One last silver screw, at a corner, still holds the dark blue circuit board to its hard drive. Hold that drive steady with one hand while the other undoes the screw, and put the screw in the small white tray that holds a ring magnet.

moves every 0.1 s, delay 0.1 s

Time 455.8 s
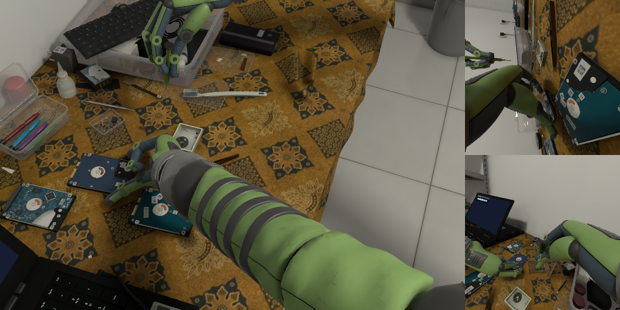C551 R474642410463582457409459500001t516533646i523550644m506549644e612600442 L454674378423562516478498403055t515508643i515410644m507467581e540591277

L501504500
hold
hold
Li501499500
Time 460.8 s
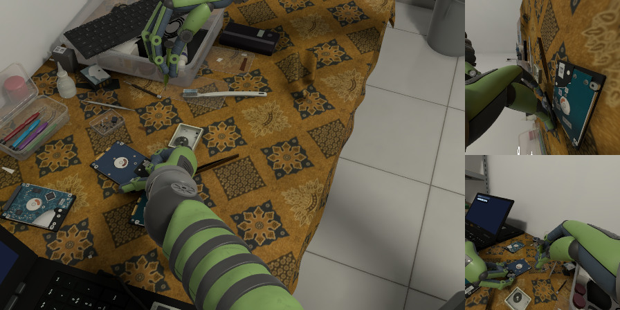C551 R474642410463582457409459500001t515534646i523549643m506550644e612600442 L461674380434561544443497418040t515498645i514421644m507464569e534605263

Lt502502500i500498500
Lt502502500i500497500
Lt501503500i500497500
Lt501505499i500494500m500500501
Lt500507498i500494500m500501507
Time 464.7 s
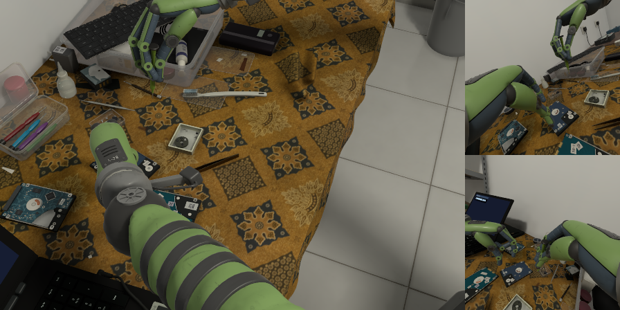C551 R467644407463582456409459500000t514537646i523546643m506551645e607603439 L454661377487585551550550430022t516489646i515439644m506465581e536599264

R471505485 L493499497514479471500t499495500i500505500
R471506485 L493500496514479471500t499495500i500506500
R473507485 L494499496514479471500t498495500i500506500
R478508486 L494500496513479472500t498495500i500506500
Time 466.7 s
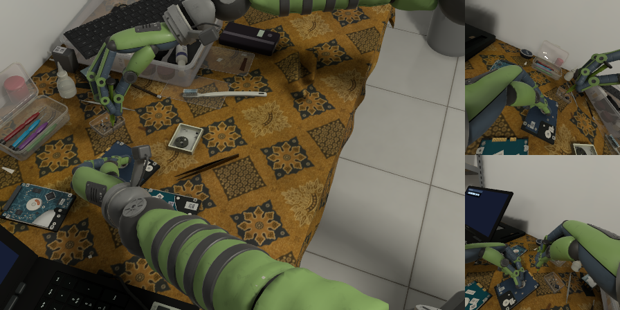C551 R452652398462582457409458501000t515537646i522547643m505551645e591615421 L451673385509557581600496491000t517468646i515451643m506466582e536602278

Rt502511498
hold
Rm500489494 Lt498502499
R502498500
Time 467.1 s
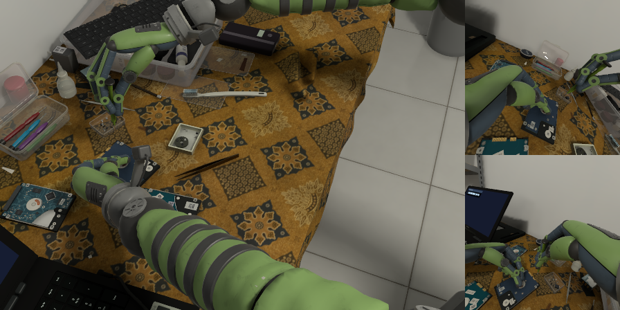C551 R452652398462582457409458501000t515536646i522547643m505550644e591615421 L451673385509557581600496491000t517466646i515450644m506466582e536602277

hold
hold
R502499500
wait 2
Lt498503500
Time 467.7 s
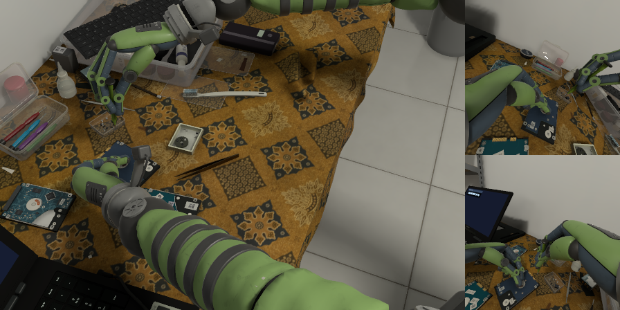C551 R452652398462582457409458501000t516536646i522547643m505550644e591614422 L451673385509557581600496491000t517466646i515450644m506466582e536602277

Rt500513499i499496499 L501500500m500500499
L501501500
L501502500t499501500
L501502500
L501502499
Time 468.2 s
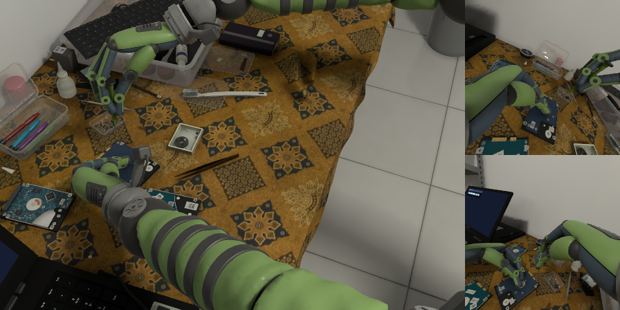C551 R452652398462582457409458501000t515536646i522547644m505550644e591614422 L451673385509557581600496491000t516468646i515450644m506466582e536603278

L502503499
L502504499
hold
Li499499501
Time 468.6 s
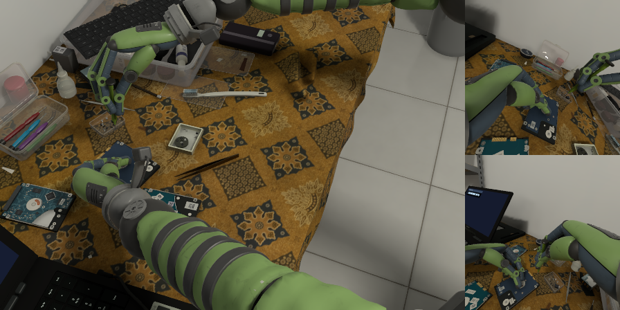C551 R452652398462582457409458501000t515536646i522547644m505550644e591614422 L451673385509557582600497491000t516468646i516450643m506466582e536603277

hold
hold
R501501500501500500500
R501504500t499512499 L502503500i499498501
R501508500502499500500
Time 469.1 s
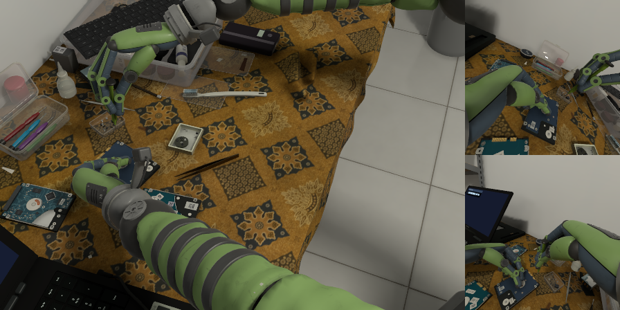C551 R452653398462582457409458501000t515536646i522547644m505550644e591615422 L451673385509557582600497491000t516468646i515451644m506466582e535604277

R501511500502498500500
R501512501502498500500
R501513501502498500500t500514499 L502503499i499497501
R501511501502498500500 L502502499
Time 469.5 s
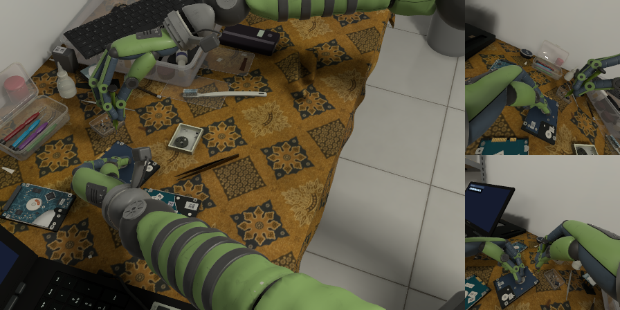C551 R452656398463583458409458499000t515536646i522547644m505550644e591617421 L451673385509557582600497491000t516468646i515451644m506466582e536604277

R502507500t500514498m500488493
Rt500515498i499495497
hold
hold
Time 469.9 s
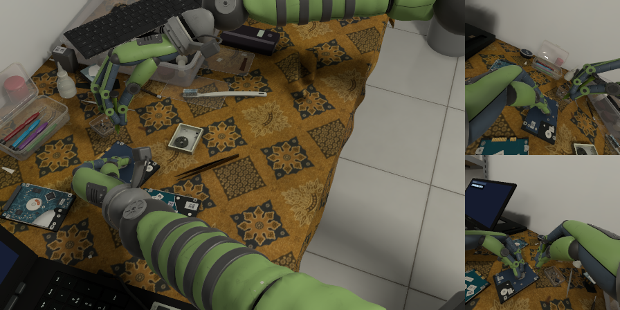C551 R452659398463583459409459497000t515536646i522547643m505551644e590619421 L451673385509557582600497491000t516468646i515450644m506466582e536603277

Rt500516498 Li499497501
Ri499495498
R501500499t500517498m500487493
R500501499500503500500i499494498
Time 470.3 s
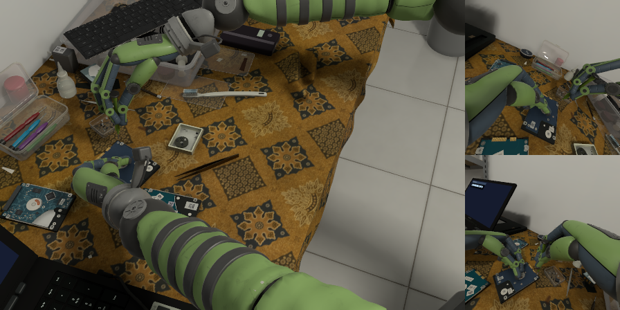C551 R452659398463583459409459497000t515536646i523547643m505551644e590619421 L451673385509557582600497491000t516468646i515450644m506466582e536603277

R500502499500507500500t500518498
R501501498499513500500t500518497i498494497
R502500497498518501500t500519497m500486492
R503500496498519501500
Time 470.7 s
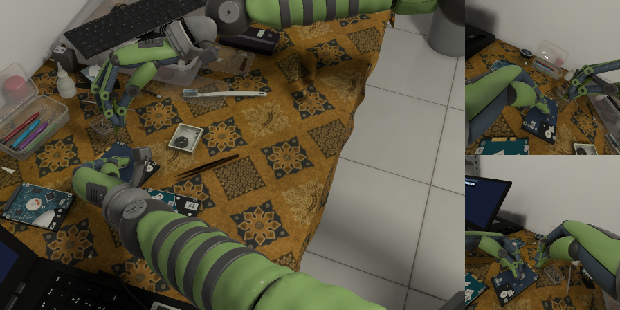C551 R452660398460583462409459505000t514536646i523546643m506551644e591616422 L451673385509557582600497491000t516468646i515450644m506466582e536603277

R504500497498518501500
R503500499498517500500m499488493 Li499497500
R503500499499517500500
R502499500499517500500m500486492 Li499497501
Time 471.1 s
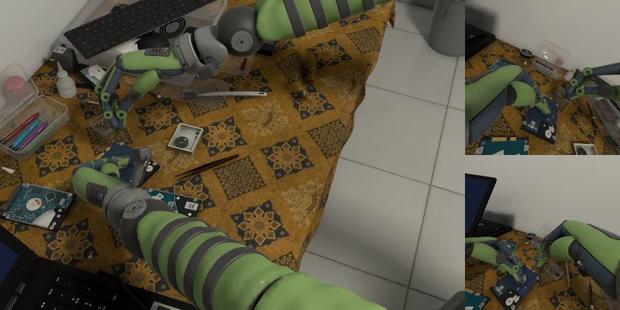C551 R452661397452582468412459525000t514536646i522546643m505551644e592599416 L451673385509557582600497491000t516468646i515450643m506466582e536603277

R502498500499517500500e489466433
R502497500499518500500
R501497499499519500500m499487493
R501497498499520500500
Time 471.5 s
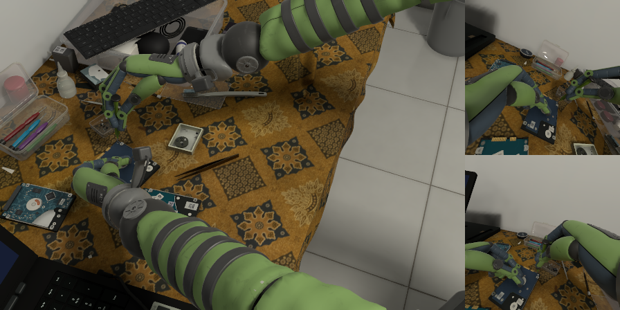C551 R452661397447582476419460542000t514536646i523546643m507551644e589586397 L451673385509557582600497491000t516468646i515450643m506466582e536603277

R501497498499521500500 Lt499501499i500497501
R501498497499522500500
R500498497499524500500
R500498495499525500500 L501502500
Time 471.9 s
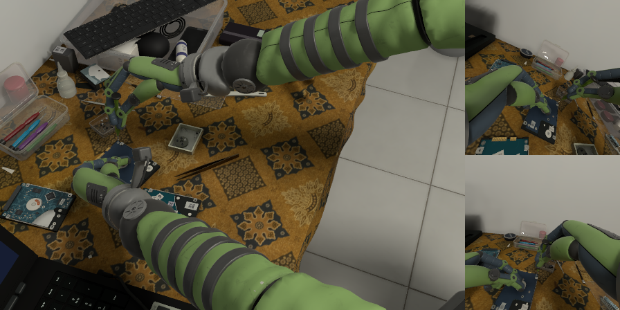C551 R452661398443581487431461561000t514536646i522546643m507551644e586585372 L451673385509557582600497491000t517466646i515450643m506466582e536603277

R499498494499526500500
R499497492499524501500 Li499497502
R500498491499519501500
R500500492500513500500 Li498497502
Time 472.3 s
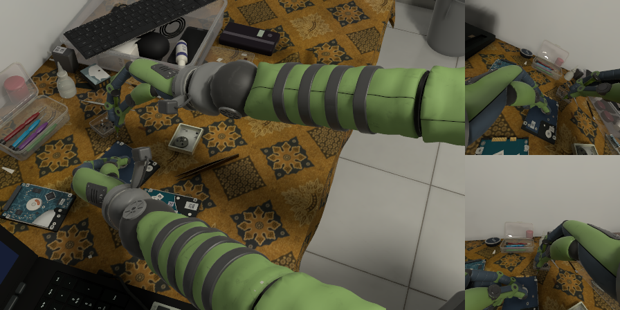C551 R451660398441581502451462578000t514536646i522546643m507551644e584600345 L451673385509557582600497491000t517466646i515450644m506466582e536603277

R501501496500508500500
Lt498502500
Rt502519498i499495498m499486492
Li499496501
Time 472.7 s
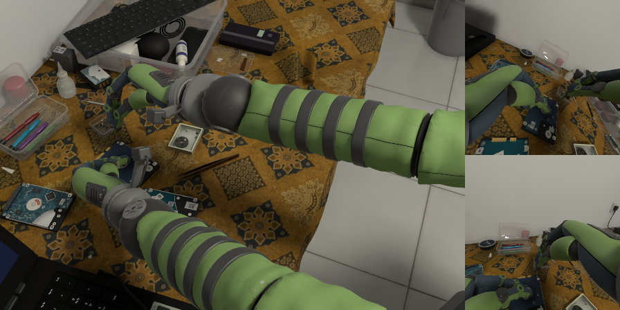C551 R451660397441581507458462583000t514536646i523546643m507551644e584610338 L451673385509557582600497491000t516467646i515450644m506466582e536603277

hold
L502502499t499501500
Li500496501m499500500
hold
R501499500
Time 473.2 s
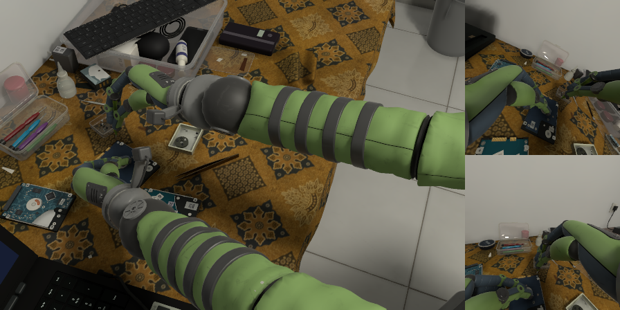C551 R451660397441581507458462583000t515537646i523547643m507552644e584611337 L451673385509557582600497491000t516468646i515450644m506466582e536603277

R501499500
R502499500
R503499501 L501502500
hold
R502499501 Lm499501499
hold
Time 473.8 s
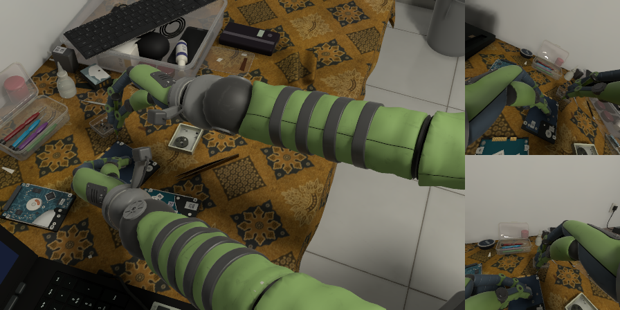C551 R452660397441581507458462583000t515537646i523547643m507552644e584610337 L451673385509557582600497491000t516468646i516450644m505466582e536603277

hold
Lm499500500
hold
R501499502 Li500497501m499500500
Rt503518497i499496498m498485491 Lm498500499
hold
Lt499500500
Ri498495498m499484491 L501502500i500496501m498501500
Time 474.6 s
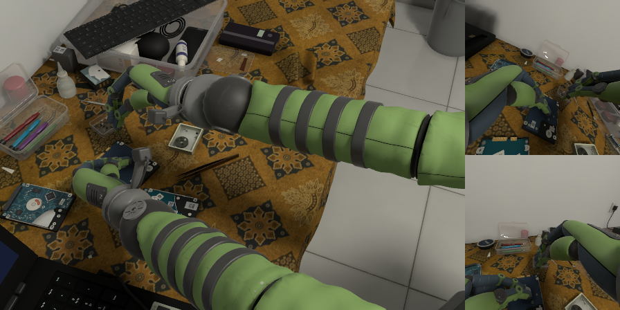C551 R452660397441581507458462583000t516537646i523547643m506551644e584610337 L451674385509557582600497491000t516468646i516450644m503466582e536603277

Lt498500500
Li501496502
Li501497501m498501499
Lt497500500i503500500
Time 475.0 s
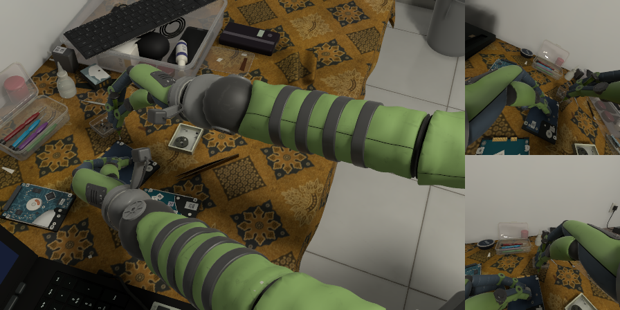C551 R452660397441581507458462583000t516536646i522547644m504550643e584610337 L451674385509557582600496491000t516468646i518449644m502466583e536603277

Rt500519498 L502502500i503501499m498500499
Li503501499m498500499
hold
Lt496500500
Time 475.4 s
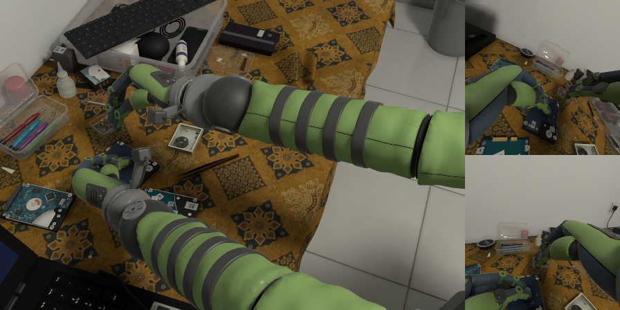C551 R452660397441581507458462583000t516537646i522547644m504550643e584610337 L451674385509557582600496491000t516468646i521449644m500466582e536603277

Rt500514498i499496498m501487492
Rt499512498m501488493
Ri500497499m501488494
hold
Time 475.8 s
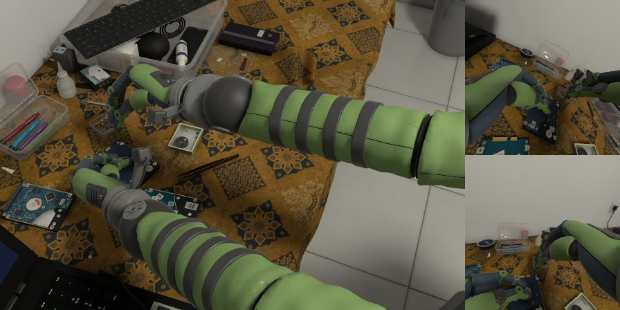C551 R452660397441581507458462583000t516536646i522547643m505550643e584610337 L451674385509557582600496491000t516468646i522449644m499466581e536603277

R500499500 Lt496500499
R499498500
Lt495500499
L501502500i499500500
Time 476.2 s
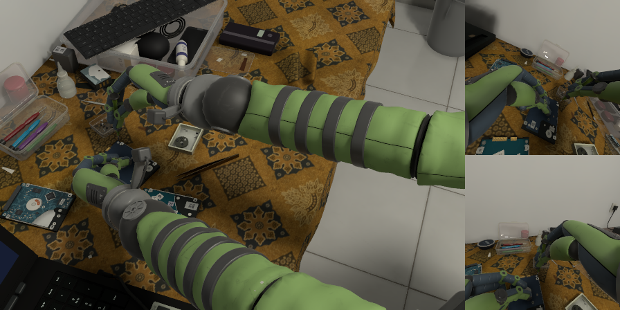C551 R451660397441581507458462583000t515536646i523547644m506550644e584611338 L451674385509557582600496491000t516468646i522449644m499466581e536603277

Rt499515498i499497498m500487493
Ri499496498 L501502500
hold
Rt500516498
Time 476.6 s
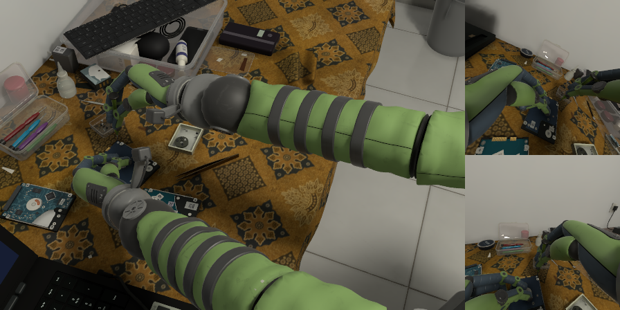C551 R451660397441581507458462583000t515536646i523546643m506551644e584611338 L451673385509557582600496491000t515468646i521449644m499466581e536603277

hold
Rt500517498m499486492
R501501501i498496498
R501502501t500518498 L501501499t496501500
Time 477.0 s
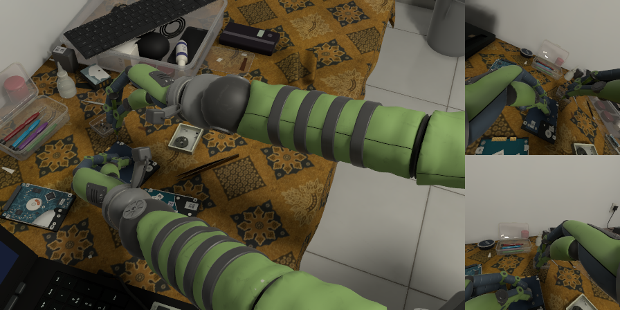C551 R451660397441581507458462583000t515536646i523546643m506551644e584611338 L451673385509557582600496491000t515468646i521449644m499466581e536603278

R501504501i499495498 Li501500501
R501504500t501518498i499495498 L501502499
R500505500t501519498 Li500501500
R500505500m500485492
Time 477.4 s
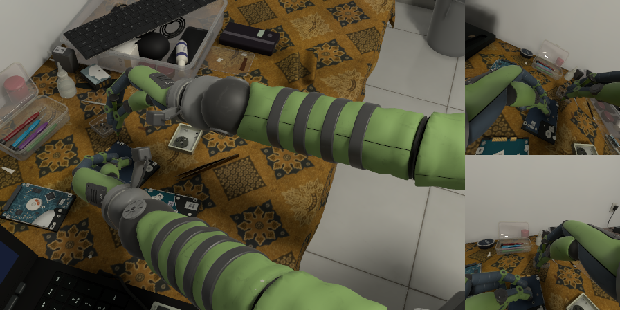C551 R451661397441581507458462583000t514536646i523546643m505551644e584612338 L451673385509557582600496491000t515468646i522449644m499466581e536603277

hold
hold
hold
hold
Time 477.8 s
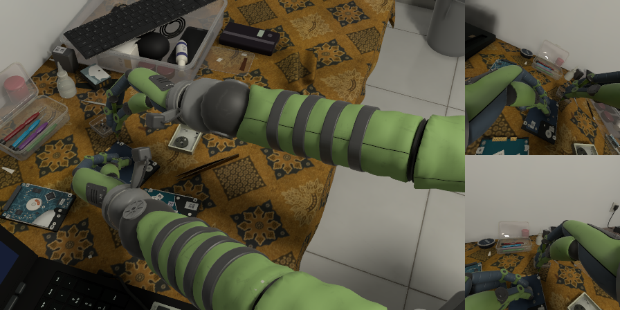C551 R451662397441580507458462583000t514537646i523546643m504551644e584613338 L451673385509557582600496491000t515468646i522450644m499466581e536603277

hold
R502503502500496499500
R502503503501492499500
R502504505501486499500
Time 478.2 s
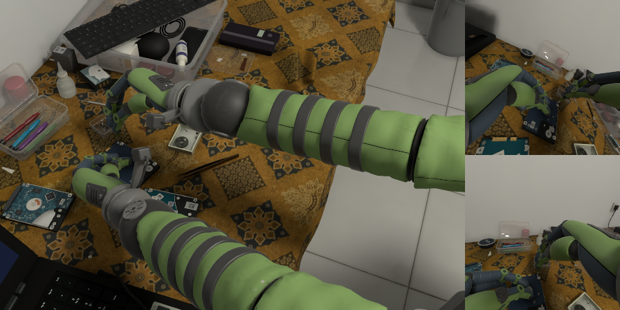C551 R451662397441581507457462582000t514537646i523546643m504551644e584612338 L451673385509557582600496491000t515468646i522450644m499466581e536603277

R502504505502482499500 Lt497501499
R503505505502479499500
R502505504502478500500
R502504503502477500500t499518497i499494498m501485491
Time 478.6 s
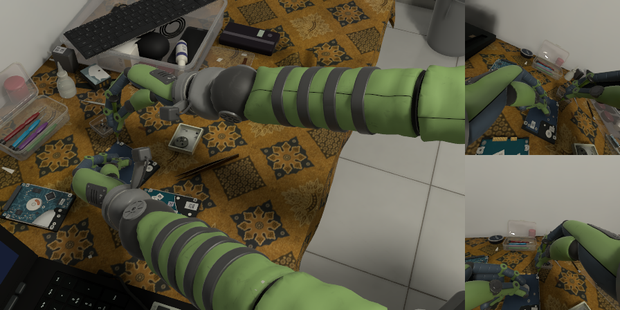C551 R451662398441581498443461572000t515537646i523546643m504550644e584598349 L451673385509557582600496491000t515468646i522450644m499466581e536603277

R501504503502477499500
R501504503502476499500
R500503502501477499500 L501502500m501500500
R500502503501478500500e509510585 Li499500500
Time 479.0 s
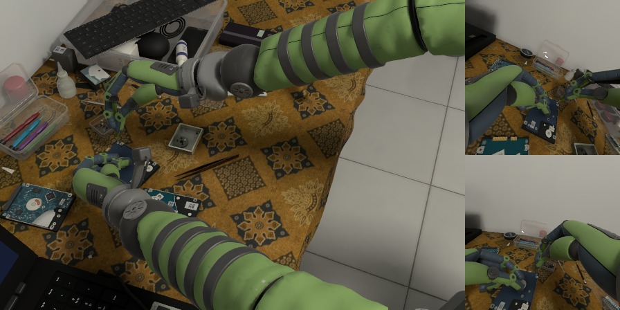C551 R451662398444581486427459555000t516537646i523546643m505551644e585586375 L451673385509557582600496491000t515468646i522450644m499466581e536603277

R500503502501480500500t498518497m500485491
R501503502501481500500
R501503502501483500500
R501503502501484500500m500486492
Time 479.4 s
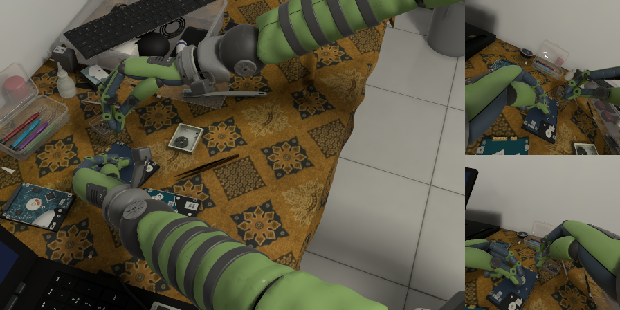C551 R451662397449582475416459536000t515537646i524546644m505552644e588589399 L451673385509557582600496491000t515468646i521450644m500467581e536603277

R500502503501485500500
R500501504500485500500 Lt497502500
R500500506500485500500m501484492
R500500506500484500500
